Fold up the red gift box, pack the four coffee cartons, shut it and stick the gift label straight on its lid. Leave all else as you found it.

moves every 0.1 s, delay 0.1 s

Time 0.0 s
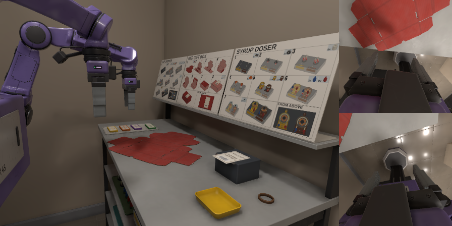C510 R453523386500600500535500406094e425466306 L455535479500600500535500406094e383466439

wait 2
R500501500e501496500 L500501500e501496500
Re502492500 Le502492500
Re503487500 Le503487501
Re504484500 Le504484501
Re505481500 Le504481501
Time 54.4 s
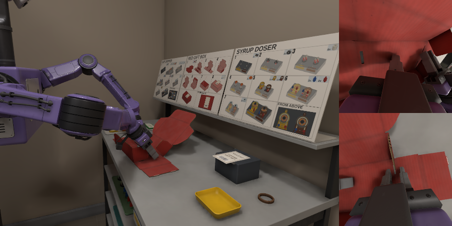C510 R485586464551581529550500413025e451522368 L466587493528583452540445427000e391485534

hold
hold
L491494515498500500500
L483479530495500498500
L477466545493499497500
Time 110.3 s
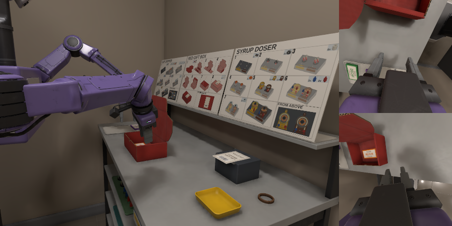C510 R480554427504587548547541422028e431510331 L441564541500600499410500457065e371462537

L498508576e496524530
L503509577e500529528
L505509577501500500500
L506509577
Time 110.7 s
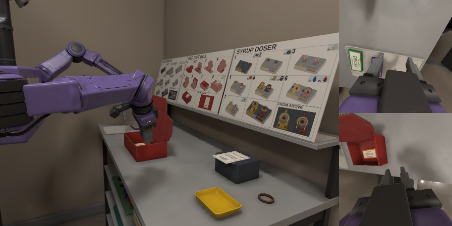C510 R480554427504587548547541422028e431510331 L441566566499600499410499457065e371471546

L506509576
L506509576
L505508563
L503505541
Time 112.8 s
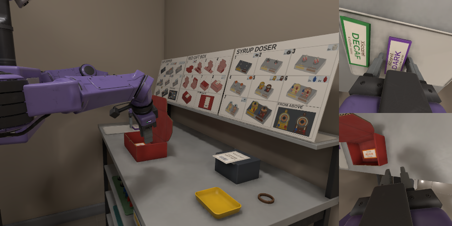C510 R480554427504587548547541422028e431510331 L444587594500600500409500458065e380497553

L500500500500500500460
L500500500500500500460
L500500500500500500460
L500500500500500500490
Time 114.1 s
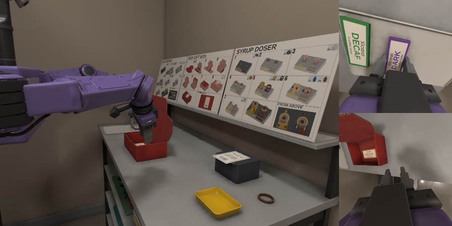C510 R480554427504588548547541422028e431510331 L444585594500600500409500458048e378493553

L495461453
L493472437
L493479431
L493483428e488460481
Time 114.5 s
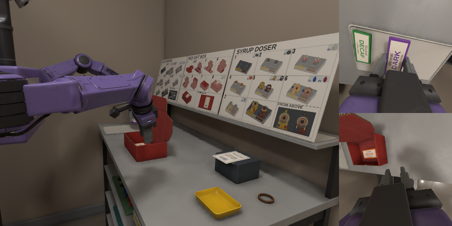C510 R480554427504587548547541422028e431510331 L443572579500600500409501458048e373477549

L493485427
L493485426
L495486426499499500500
L499488427
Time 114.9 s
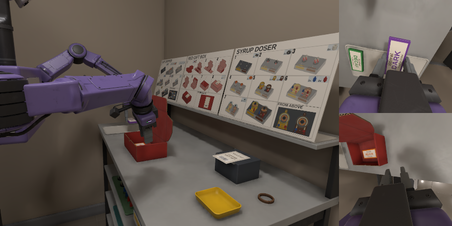C510 R480554427504588548547541422028e431510331 L441567557500600501409500458048e371466542

L506490427
L514494428
L521497429
L526499430
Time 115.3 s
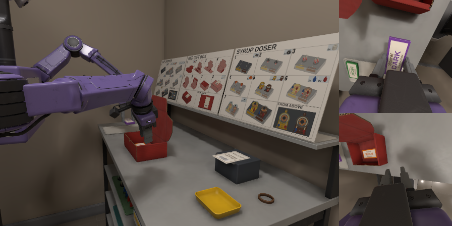C510 R480554427504588548547541422028e431510331 L443564534500600500410500457048e375461531

L529500432
L533501434
L536501435
L538502436
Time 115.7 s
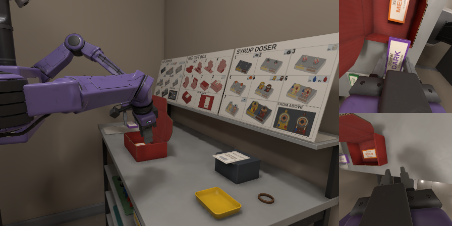C510 R480554427504588548547541422028e431510331 L452564512500600500410500457048e384463519

L539503438
L537510442
L533519450
L523534465
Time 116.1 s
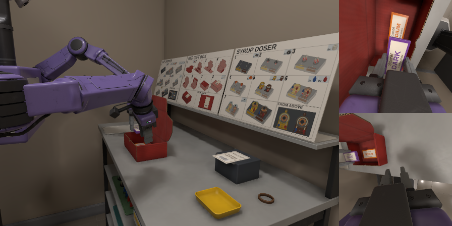C510 R480554427504588548547541422028e431510331 L464566492499600500410500457048e394471507

L513544481
L505543493
L501533500
L500519502
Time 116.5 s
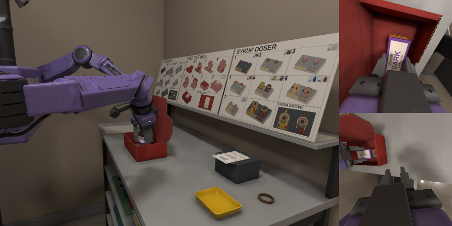C510 R480554427504587548547541422028e431510331 L469578485500600500410500457048e400480503

L500509501
hold
hold
hold
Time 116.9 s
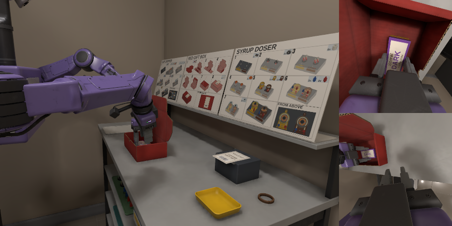C510 R480554427504587548547541422028e431510331 L469582485500600500410500457048e400481503

L500500501500500500516
hold
hold
hold
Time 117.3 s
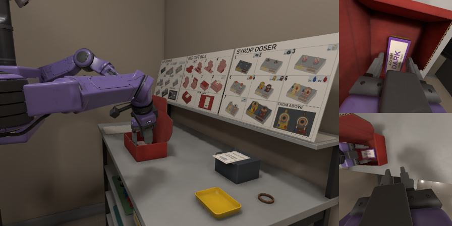C510 R480554427504587548547541422028e431510331 L469582486500600500410500457064e400481503

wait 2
L499496500
L499479500
L498459502
L492449513
L482452526
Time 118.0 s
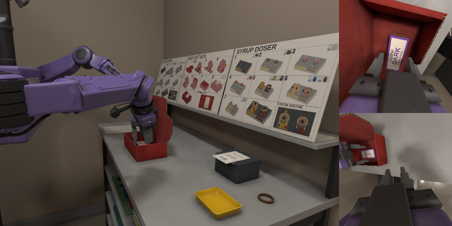C510 R480554427504587548547541422028e431510331 L468572486501600500410500457064e397476504

L471468542
L465483552
L461494559
L460498562
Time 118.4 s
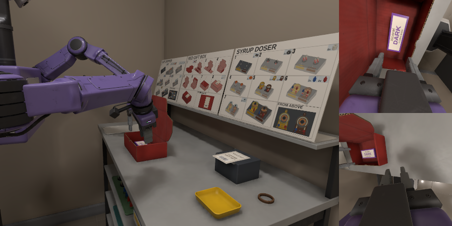C510 R480554427504587548547541422028e431510331 L459564501501600500410501457064e388465514

L462499564
L464500566500501501500
L467500567
L470501569500502501500e472500539
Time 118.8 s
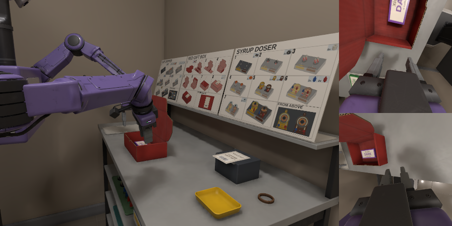C510 R480554427504587548547541422028e431510331 L448564522501600499409500458064e378461526

L476502570e475506538
L483504572501502501500e480512537
L492506573e489518533
L500507573501502500500
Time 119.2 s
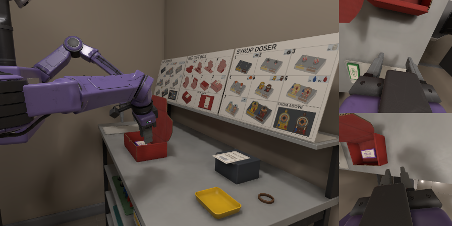C510 R480554427504587548547541422028e431510331 L441564544500600499409500459064e371464538

L506509573
L510509573501502500500
L511509573
L512509573501502500500
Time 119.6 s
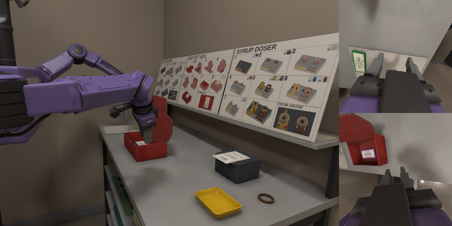C510 R480554427504587548547541422028e431510331 L444567567500600500408500462064e373474547

L512509572
L512509569
L509506550
hold
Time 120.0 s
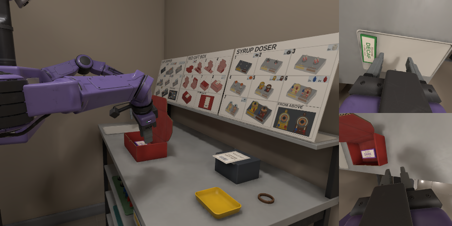C510 R480554427504587548547541422028e431510331 L448570589499600500407499463064e378488551

hold
L501499501
hold
L500500500500501500500
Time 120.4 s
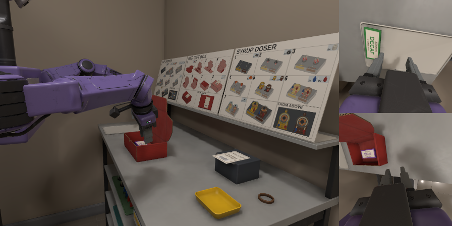C510 R480554427504587548547541422028e431510331 L448570592500600500407500463064e379490551

hold
hold
L500500500500500500500
B504500500
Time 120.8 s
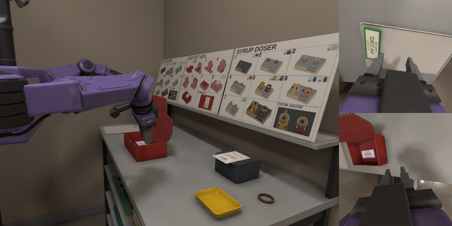C510 R480554427504587548547541422028e431510331 L448570592500600500407500463064e379490551

B517500500
B532500500
B544500500
B546500501
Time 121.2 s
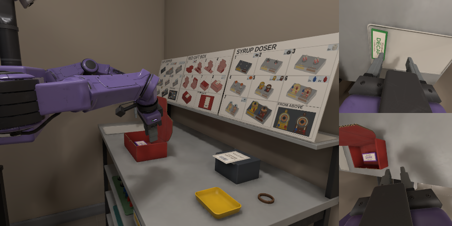C510 R490553431504587548547541422028e441510335 L458570595500600500407500463064e389490555

B538500501
B522500500
hold
hold
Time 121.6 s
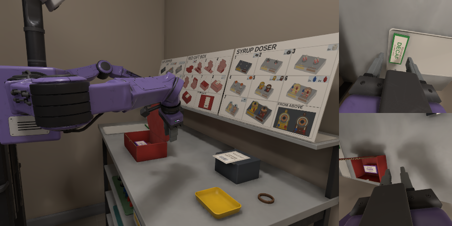C510 R502555436503588548547541422028e451510339 L470571600499600500407499463064e399490559

hold
hold
hold
hold
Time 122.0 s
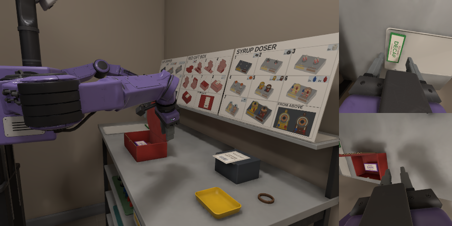C510 R500554435504588548547541422028e450510339 L468570600500600500407500463064e399490559

hold
R497498498500500500500
hold
R501500500
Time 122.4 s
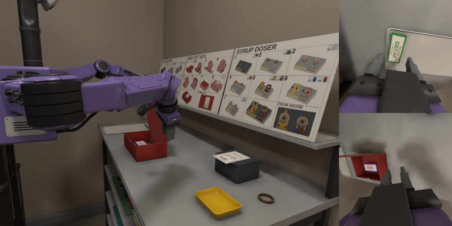C510 R500554435504587548547541422028e450510339 L468570599500600500407500463064e399490559

hold
hold
L499502500
L498514499
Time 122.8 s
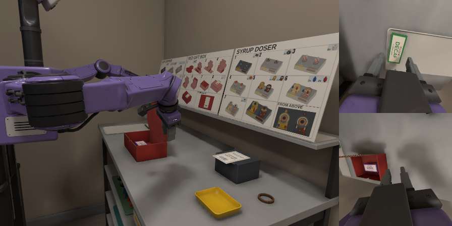C510 R500554435504588548547541422028e451510339 L468570600500600500407500463064e399490559

L498529500500501500500
L498538500
L499538500
L499531500
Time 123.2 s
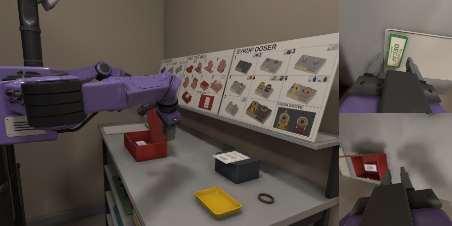C510 R500554435504588548547541422028e451510339 L468580600500600500407500464064e400495560

L499524499
L500514500
L500507500
hold
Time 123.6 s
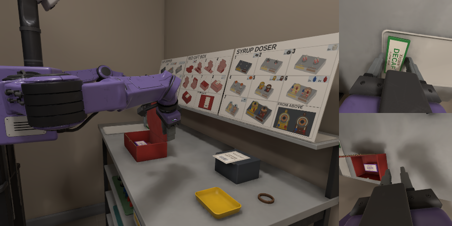C510 R500554435504588548547541422028e451510339 L468586600500600500407500464064e401498560

hold
hold
hold
L500500500500500500460
L500500500500500500460
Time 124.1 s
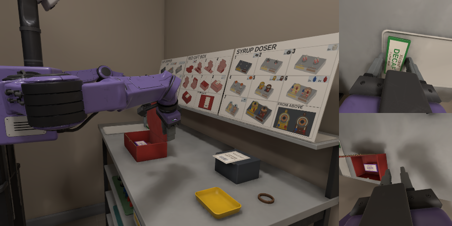C510 R500554435504588548547541422028e451510339 L468586600500600500407500464052e401498560

L500500500500500500460
L500500500500500500490
L500500500500500500490
L500500500500500500490
hold
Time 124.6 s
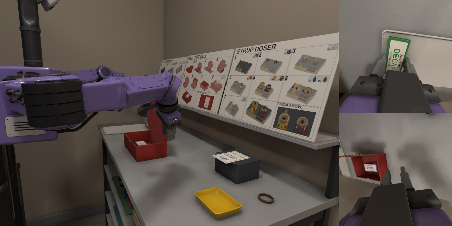C510 R500554435504588548547541422028e451510339 L468587600500600500407500464048e401499560

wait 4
L500489500
L500477500
L500467500
L499465499
L499474499
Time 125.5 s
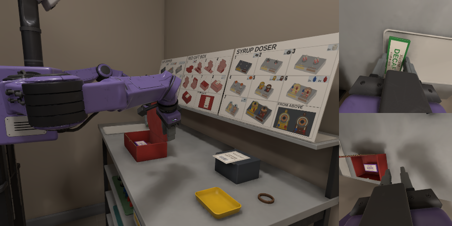C510 R500554435504588548547541422028e451510339 L468580600500600500407500464048e400494560

hold
hold
hold
hold
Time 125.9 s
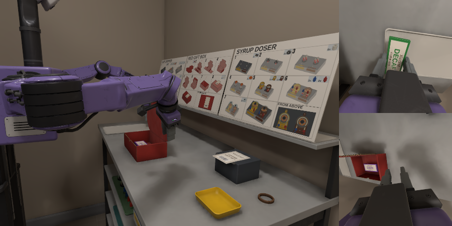C510 R500554435504588548547541422028e451510339 L468575599500600500407500464048e399492560

hold
hold
B499500500
B490500500
B475500500
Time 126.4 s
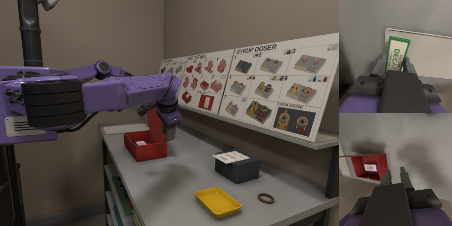C510 R500554435503588548547541422028e449510339 L467575599500600500407500464048e398492559

B460500499
B454500499
B457500499
B470500500
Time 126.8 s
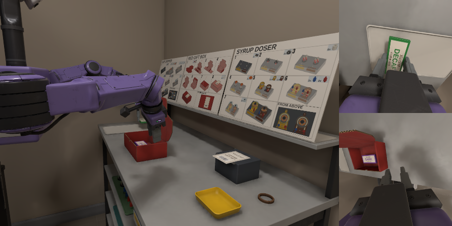C510 R482553428504587548547541422028e434510333 L450574592501600500407501464048e383492553

B486500500
hold
hold
hold
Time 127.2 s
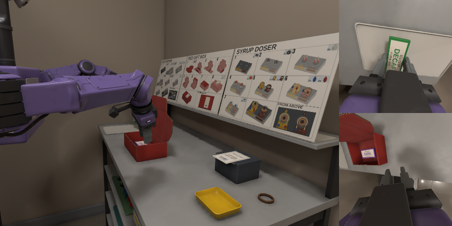C510 R481554427503588548547541422028e430510331 L449575592500600500407500464048e379492551

hold
hold
hold
hold
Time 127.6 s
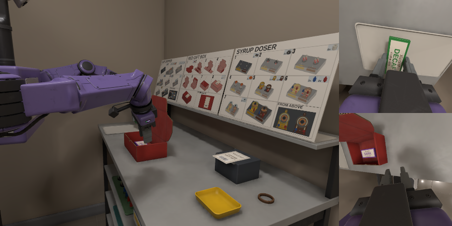C510 R480554427504588548547541422028e431510331 L448575591500600500407500464048e379492551

L498496479
L493490457500499500500
L489485438
L487484431500498500500
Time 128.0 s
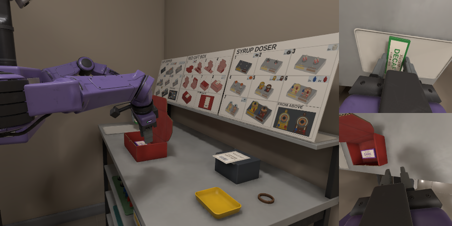C510 R480554427504588548547541422028e431510331 L446573582500600500407501463048e376483550

L488485429
L488486430499498501500
L489486430
L490486430499498501500
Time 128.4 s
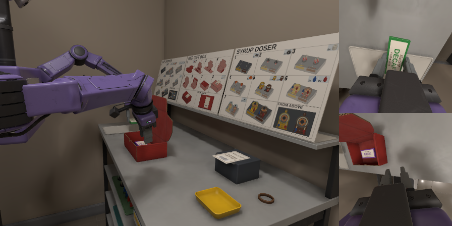C510 R480554427503588548547541422028e431510331 L443568559500600500408501462048e372469543

L495487429499498501500
L502490429499498501500
L511493430499498501500
L519496432499498500500
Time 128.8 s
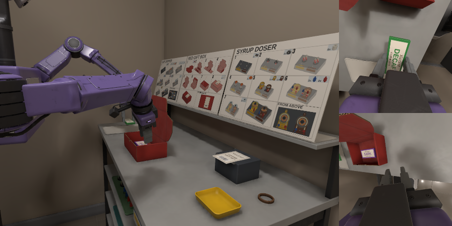C510 R480554427504588548547541422028e431510331 L442564537500600500409500459048e374462533

L524498433499498500500
L528500434
L531501435500499500500
L534501437
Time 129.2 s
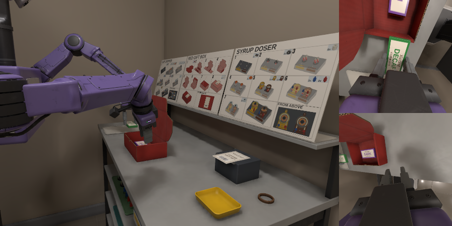C510 R480554427504588548547541422028e431510331 L451564516499600500409499458048e382462521

L536502439
L537502440
L537506442
L535512446
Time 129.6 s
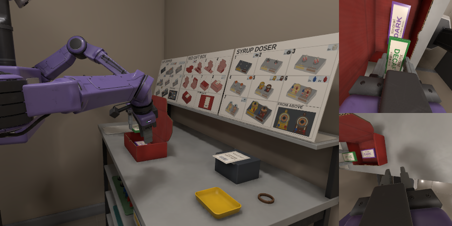C510 R480554427504588548547541422028e431510331 L462565496499600500409499458048e391468510

L526526460
L516538476
L507539490
L502532498
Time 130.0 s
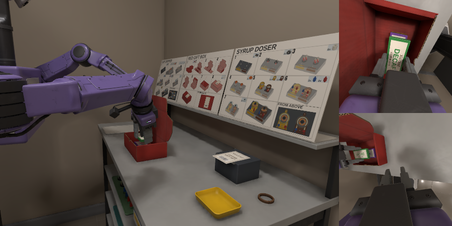C510 R480554427504588548547541422028e431510331 L469575486499600500410499457048e398478503

L500518501
hold
hold
hold
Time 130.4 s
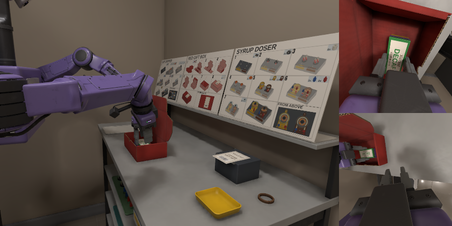C510 R480554427504588548547541422028e431510331 L469579486500600500409500458048e399480503

hold
R504497503501493497512 L500502501499499500517
R507494506502485494500
R510492508502479492500
R511491510502476491500 L500496501500500500500
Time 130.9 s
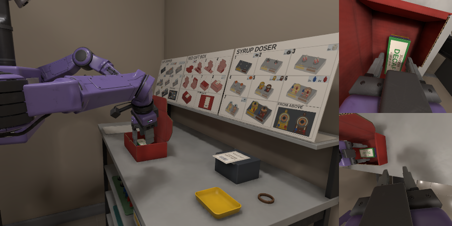C510 R481553428502587549555540427040e432510333 L469579486500600499410500457065e400480503

R511491509502476491500 L499477501
R511490509503476491500 L498457504499500500500
R511490509503476491500 L491445515496500498500
R511490509503476491500 L483445527492500496500
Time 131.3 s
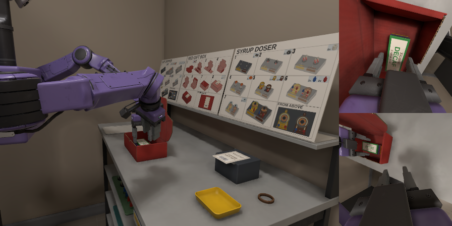C510 R485550430497586552576535446040e436509337 L469572487500600499410500457065e396474505

R510491510503476491500 L475451541489500495500
R510491510503477491500e511503514 L470457549486500494500
R510491510503477491500e511503515 L468461552485501493500
R511491509502477491500e512503517 L467463553484501493500e444486567
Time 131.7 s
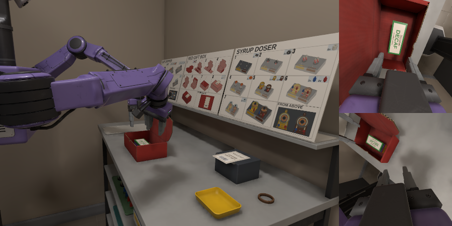C510 R489547433492584553591528469040e439509342 L462556499506599487410500457065e382462521

R511491508502476491500 L469464553484501493500
R511491508502476491500 L474466554483500493500
R511491508503476491500 L490469553482500493500
R511491508503476491500 L508474550481501493500
